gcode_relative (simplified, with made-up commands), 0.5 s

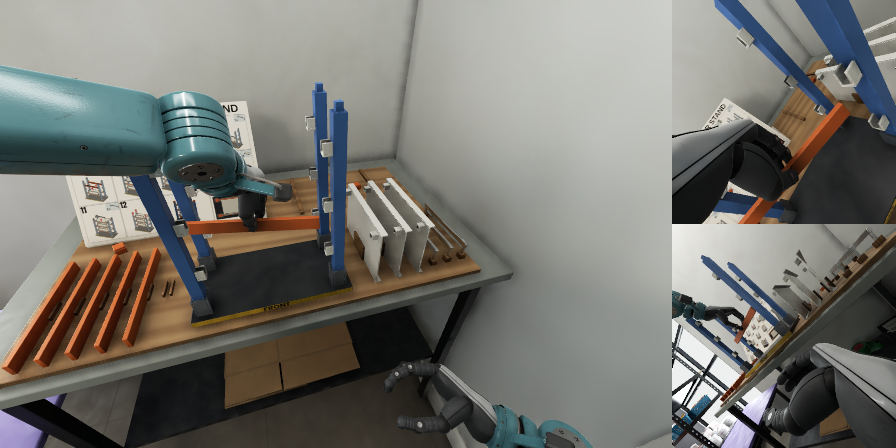R 324 -161 809, 7 100 2, 100 -7 -2, 37, tips 16 21 124, 21 73 125, 4 73 125. L 594 12 989, 9 10 -99, -96 27 -6, 2, tips 18 -40 122, 23 -57 123, 5 -57 122. Base. Head -16 38. Camera 191 -24 1279, 76 -22 -61, -27 -96 0

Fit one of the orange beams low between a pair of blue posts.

T2 G91 G1 X28.7 Y-11.3 Z-5.6 A-0.2 B0.2 C8.8 S0.0
